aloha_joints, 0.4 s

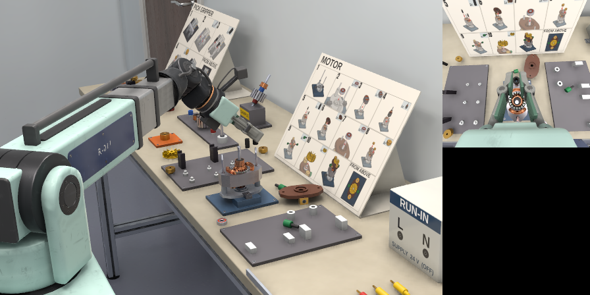R joints -48 89 75 75 -39 -60 -120, 628 449 154, 73 -1 -68, -1 -100 0, 12. Torso joints 640. Base. Camera -27 -997 729, 34 87 -36, 92 -39 -6
[-0.833, 1.550, 0.075, 0.075, -0.688, -1.045, -2.097, 0.12, 0.640, 0.000, 0.000, 0.000]

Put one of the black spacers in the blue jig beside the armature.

[-0.833, 1.533, 0.075, 0.075, -0.694, -1.032, -2.085, 0.00, 0.640, 0.000, 0.000, 0.000]
